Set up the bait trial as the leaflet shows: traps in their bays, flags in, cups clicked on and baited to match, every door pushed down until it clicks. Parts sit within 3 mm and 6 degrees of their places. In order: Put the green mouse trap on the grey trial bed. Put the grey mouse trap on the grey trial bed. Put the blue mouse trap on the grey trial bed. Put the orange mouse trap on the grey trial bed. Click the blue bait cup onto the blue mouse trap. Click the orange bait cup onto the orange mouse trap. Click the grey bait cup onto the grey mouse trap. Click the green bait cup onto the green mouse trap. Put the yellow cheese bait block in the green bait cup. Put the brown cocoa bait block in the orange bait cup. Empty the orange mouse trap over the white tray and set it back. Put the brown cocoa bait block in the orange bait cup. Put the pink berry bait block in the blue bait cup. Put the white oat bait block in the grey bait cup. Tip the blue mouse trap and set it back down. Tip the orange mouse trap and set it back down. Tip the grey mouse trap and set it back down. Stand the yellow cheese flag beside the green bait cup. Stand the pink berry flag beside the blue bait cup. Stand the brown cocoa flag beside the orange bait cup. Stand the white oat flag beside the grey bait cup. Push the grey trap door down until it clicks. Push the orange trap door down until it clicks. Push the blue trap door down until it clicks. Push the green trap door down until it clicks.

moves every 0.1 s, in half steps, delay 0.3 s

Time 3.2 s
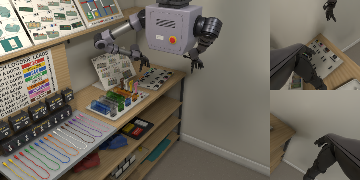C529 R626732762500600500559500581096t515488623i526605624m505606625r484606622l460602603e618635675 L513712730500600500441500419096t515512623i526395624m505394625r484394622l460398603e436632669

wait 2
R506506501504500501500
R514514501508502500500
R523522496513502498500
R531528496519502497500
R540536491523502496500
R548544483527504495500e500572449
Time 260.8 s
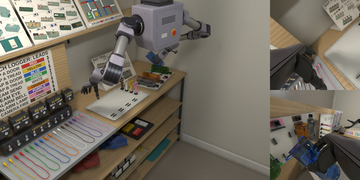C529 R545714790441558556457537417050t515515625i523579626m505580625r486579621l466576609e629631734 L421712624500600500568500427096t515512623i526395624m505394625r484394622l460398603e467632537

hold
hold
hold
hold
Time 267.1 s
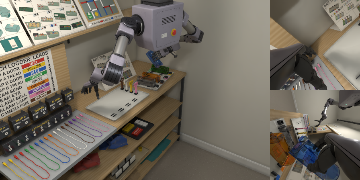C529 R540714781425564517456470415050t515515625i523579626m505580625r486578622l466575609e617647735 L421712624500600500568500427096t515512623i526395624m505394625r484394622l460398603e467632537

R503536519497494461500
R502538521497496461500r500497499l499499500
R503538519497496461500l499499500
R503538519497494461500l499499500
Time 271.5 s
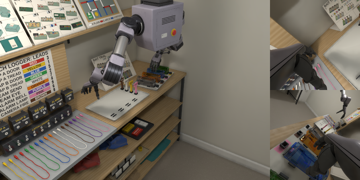C529 R543738789489599506455501410075t515502625i525592626m505592625r485592622l463589609e578664740 L421712624500600500568500427096t515512623i526395624m505394625r484394622l460398603e467632537

R461506425r500501500
R473518450
R486526475
R497518495
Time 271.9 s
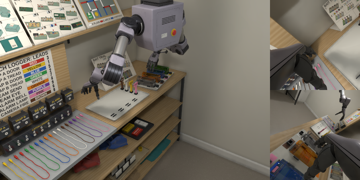C529 R535733774490599506455501411093t515493625i525601626m505601625r484601621l462595607e587668729 L421712624500600500568500427096t515512623i526395624m505394625r484394622l460398603e467632537

hold
hold
R500500500
hold
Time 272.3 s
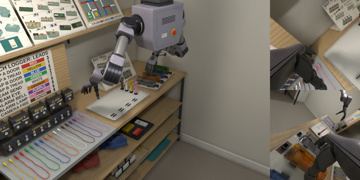C529 R533737769490599505455500411093t515493625i525600626m505601625r484601621l462595607e586671723 L421712624500600500568500427096t515512623i526395624m505394625r484394622l460398603e467632537

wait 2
R500522500t500502500i500497500m500497500r500496500l501496502
R498544500t500506500i499494500m500493500r501492500l502493503
R498556500t500509500i499491500m500490500r501489500l502490502
R498552500t500510500i499490500m500489500r501489500l502490501
R502544500t500510500i499490500m500489500r501489500l502490500
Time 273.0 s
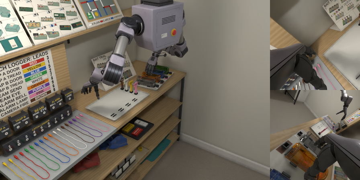C529 R533740769490599505455500411090t515494625i525598626m505599625r485599621l462593608e585671723 L421712624500600500568500427096t515512623i526395624m505394625r484394622l460398603e467632537

R500530498t500510500i499490500m500489500r501489500l502491500
R500516500t500510500i499490500m500489500r501489500l501496500
R500506500t500509500i499490500m500493500r500495500l501497500
Rt500509500i500496500m500495500r500495500
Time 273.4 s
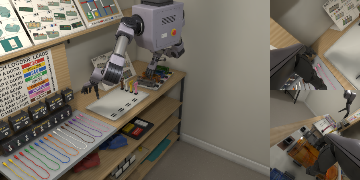C529 R532750769490599505455500411065t515506625i524586626m505586625r486585621l465579609e578673723 L421712624500600500568500427096t515512623i526395624m505394625r484394622l460398603e467632537

Rt500501500m500499500r500496500l500498500
Rt501507499i500496499m500498499
Rt501513498i499493499m500497499r500499500
Rt501516498i499492499m500496499r500499500
Rt501517497i499490498m500494499r500498500l500499500
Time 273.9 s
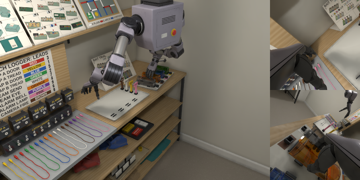C529 R532751769490599505455500411051t515512625i523579626m505578626r487577622l466575610e577673723 L421712624500600500568500427096t515512623i526395624m505394625r484394622l460398603e467632537

R500498502l501497500
R500486500t501517498i499490499
R500468500l500499500
R500450500t501517498
R500438500501500504500
R497436493501502516500
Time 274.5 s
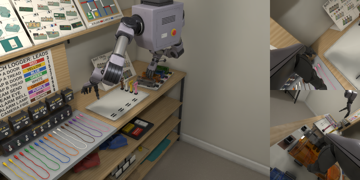C529 R532750769490599505455500411049t515513624i523578625m505577625r487577622l466573610e578673723 L421712624500600500568500427096t515512623i526395624m505394625r484394622l460398603e467632537

R499444485503504529500
R496452479501506537500
R496458477503506539500
R494462478503506539500
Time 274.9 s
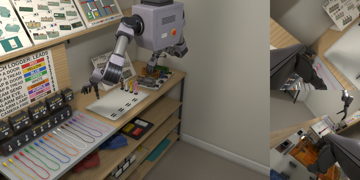C529 R532737768483598507454498411049t515513624i523578626m505577625r487577622l466573610e591670722 L421712624500600500568500427096t515512623i526395624m505394625r484394622l460398603e467632537

R494464478502508541500
R494464478502508541500
R494464478503506539500
R494464478503506539500
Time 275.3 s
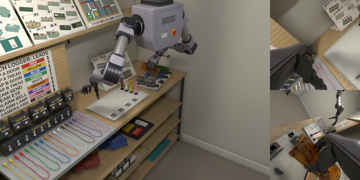C529 R530729764461592510452489413049t515513624i523578626m505577625r487577622l466573610e605664722 L421712624500600500568500427096t515512623i526395624m505394625r484394622l460398603e467632537

R494464480503506539500
R496468481503506537500
R495472485504506533500
R494478487503504527500
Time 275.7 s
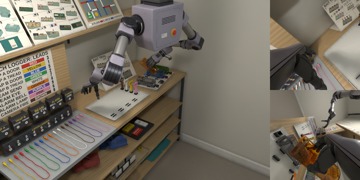C529 R528721760439578514453478415049t515513624i523578626m505577625r487577622l466573610e617656722 L421712624500600500568500427096t515512623i526395624m505394625r484394622l460398603e467632537

R498484491501502516500
R498492498500502508500
R503500505
R521516537
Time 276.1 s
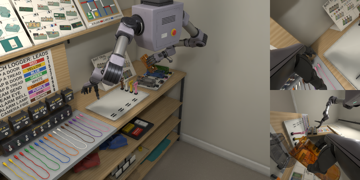C529 R526714756422560518456468416049t515513624i523578626m505577625r487577622l466573610e623650722 L421712624500600500568500427096t515512623i526395624m505394625r484394622l460398603e467632537

R533526559
R509506518
R474482456
R472480446500500500500
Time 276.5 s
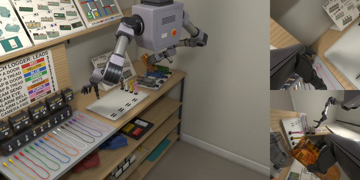C529 R527715758421558519456467416049t515513624i523578626m505577625r487577622l466573610e622650723 L421712624500600500568500427096t515512623i526395624m505394625r484394622l460398603e467632537

hold
hold
R500498500
hold
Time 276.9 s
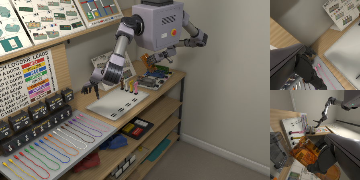C529 R526714756421558519456467416049t515513624i523577626m505577625r487577622l466573610e623650722 L421712624500600500568500427096t515512623i526395624m505394625r484394622l460398603e467632537

hold
R502506502499498494500
R503512507498496487500
R504518513497496481500
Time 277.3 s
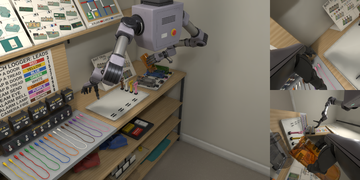C529 R526713756421558519456467416049t515513624i523577626m505577625r487577622l466573610e623650722 L421712624500600500568500427096t515512623i526395624m505394625r484394622l460398603e467632537

R505522517499496473500
R506526520498496469500
R506530520499494465500
R506532520497494463500
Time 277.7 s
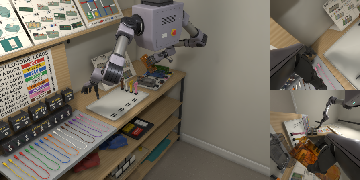C529 R526716757425564516456470416049t515513624i523577626m505577625r487577622l466573610e622651722 L421712624500600500568500427096t515512623i526395624m505394625r484394622l460398603e467632537

R504530521497494463500
R506530522497496465500t500517498i500491499r500497499l499500500
R506534522497496463500
R506534522497494463500
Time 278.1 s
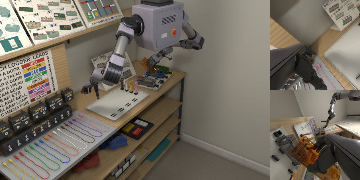C529 R528723761444582512453481414049t515513624i523577626m505577625r487577622l466573610e613659722 L421712624500600500568500427096t515512623i526395624m505394625r484394622l460398603e467632537

R504534521497494463500
R504534521499494463500
R504536519499494465500
R502544513499496473500
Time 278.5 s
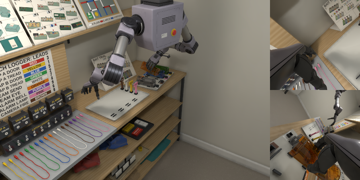C529 R531731765467594508453490412049t515513624i523577626m505577625r487576621l466574610e599667722 L421712624500600500568500427096t515512623i526395624m505394625r484394622l460398603e467632537

R500552508499498482500
R502550502500498492500
R502536502
R502520500
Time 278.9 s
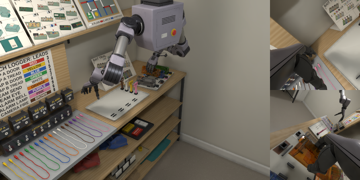C529 R532739769487599506454499411049t515513624i523577626m505577625r487576621l466574609e584672723 L421712624500600500568500427096t515512623i526395624m505394625r484394622l460398603e467632537

hold
hold
hold
hold
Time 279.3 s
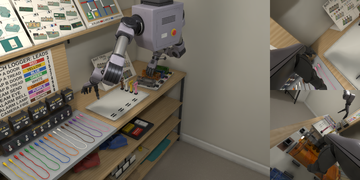C529 R533746769489599505455500411049t515513624i523577626m505577625r487576621l466574609e581673723 L421712624500600500568500427096t515512623i526395624m505394625r484394622l460398603e467632537

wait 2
R498512500
R498522498
R498526498
R502520498
R502510500
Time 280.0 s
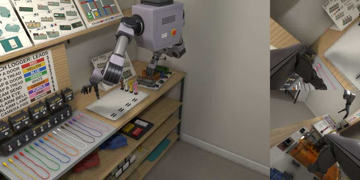C529 R532747769489599506455500411049t515513624i523577626m505577625r487576621l466574609e580673723 L421712624500600500568500427096t515512623i526395624m505394625r484394622l460398603e467632537

hold
hold
hold
R500502500t500509500i500496500m500498500r500499500
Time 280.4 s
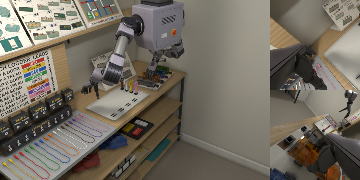C529 R532751769489599506455500411049t515513624i523577626m505577625r487576621l466574609e578673723 L421712624500600500568500427096t515512623i526395624m505394625r484394622l460398603e467632537

R500504500t500499500i500499500m500499500r500499500
R498502500i500501500m500501500r500501500l500501500
R500496500r500501500
R500484500t500500499i500501500m500502500r500502500l500502500
R500472500t500499500i500502500r500502500l500502500
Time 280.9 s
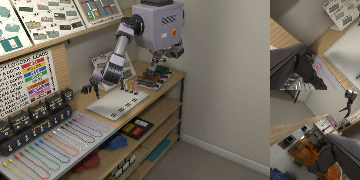C529 R532751769489599506455500411051t515511625i523578626m505577625r487577621l466574609e577673723 L421712624500600500568500427096t515512623i526395624m505394625r484394622l460398603e467632537

R500462500t500496500i501506500m500505500r500505500l499505500
R500452498t500493500i501509500m500509500r499509500l498512500
R492438486t500492500i501510500m500511500r499512500l497514499
R483432470t500491500i501510500m500512500r499512500l497513498
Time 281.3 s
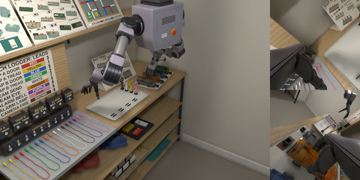C529 R532747769489599506455500411055t515510624i523580626m505579625r486579621l466576610e579673723 L421712624500600500568500427096t515512623i526395624m505394625r484394622l460398603e467632537

R468448445t500490500i501510500m500511500r499512500l498510497
R457474425498502500500t500490500i501510500m500510500r499510500l498508497
R453494416t500494500
R457504425
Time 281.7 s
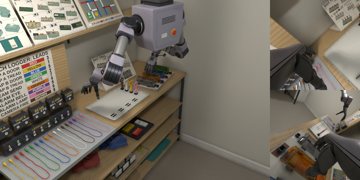C529 R530734765489599506455501411077t515500624i525592626m505592625r485592622l463592608e586672721 L421712624500600500568500427096t515512623i526395624m505394625r484394622l460398603e467632537

R471516452r500501500
R484526475498500500500
R495520493
hold
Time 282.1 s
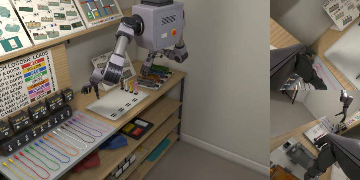C529 R521734749489599506454500411093t514492624i525601626m505600625r484600622l461597606e583677708 L421712624500600500568500427096t515512623i526395624m505394625r484394622l460398603e467632537

hold
R500500500
hold
hold
hold
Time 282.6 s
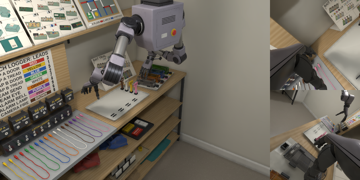C529 R520737747490599505454500411093t514492624i525601626m505600625r484601622l461597606e580678705 L421712624500600500568500427096t515512623i526395624m505394625r484394622l460398603e467632537

R500522498t501503500i500499500m500497500r500496500l501497502
R500544498t501507500i500495500m500493500r501493500l501494503
R500556498t500510500i499492500m500490500r501490500l502491503
R500552500502500500500t500510500i499491499m500489500r501490500l502491502
R500544500t500511500i499491499m500489500r501489500l502491501
R500530500t500511500i499491500m500489500r501489500l501493499
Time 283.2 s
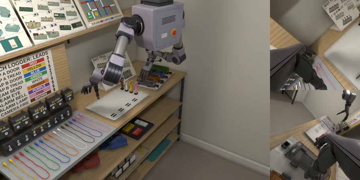C529 R520743747490599505454499411084t515497625i525597626m505596625r485596622l462593608e578679704 L421712624500600500568500427096t515512623i526395624m505394625r484394622l460398603e467632537

R500516500t500511500i499490500m500489500r501489500l501494499
Rt500510500i499489500m500495500r500495500l500498499
Rt500498500i499491500m500495500r500495500l500498500
R500500500i500499500m500500499r500496500l501497500
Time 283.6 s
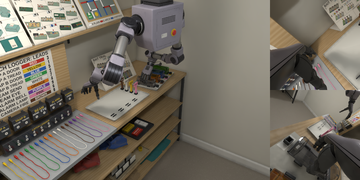C529 R520751747489599505454500411055t515512625i524584626m505580626r486580622l465579610e575679704 L421712624500600500568500427096t515512623i526395624m505394625r484394622l460398603e467632537

Rt500505499i500498499m500498499r500495500l501496500
Rt501514498i500497499m500498499r500497500
Rt501518498i499493499m500496499
Rt501515498i499492499m500495499r500497499
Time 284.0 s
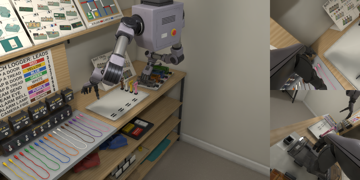C529 R520751747489599505454500411053t515510625i523578626m505578625r487576622l466576609e575679704 L421712624500600500568500427096t515512623i526395624m505394625r484394622l460398603e467632537

Rt501516498i499490499m500493499r500496499l500498500
hold
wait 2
R500498500
R500486500
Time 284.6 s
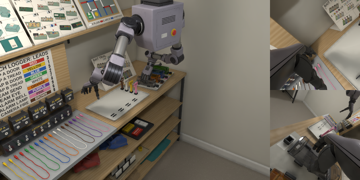C529 R520751747489599505454500411049t515513624i523577625m505577625r487576622l466573609e575679704 L421712624500600500568500427096t515512623i526395624m505394625r484394622l460398603e467632537

R500470500
R500452502
R500440500504500503500
R502440498510498510500
R505450497519496518500
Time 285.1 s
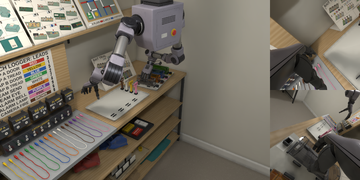C529 R520747747490599506454500411049t515512624i523577625m505577625r487576622l466573609e576679704 L421712624500600500568500427096t515512623i526395624m505394625r484394622l460398603e467632537

R505460497524494523500
R503466494528494526500
R505470495528494526500
R505472497528494526500t499517498i499492499m500495499
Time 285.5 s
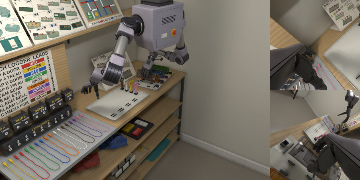C529 R520734747479596517456506410049t515512624i523577625m505577625r487576622l467573609e587677700 L421712624500600500568500427096t515512623i526395624m505394625r484394622l460398603e467632537

R504472499528494526500
R503472496528494526500
R503472496528494526500
R503472496528494526500
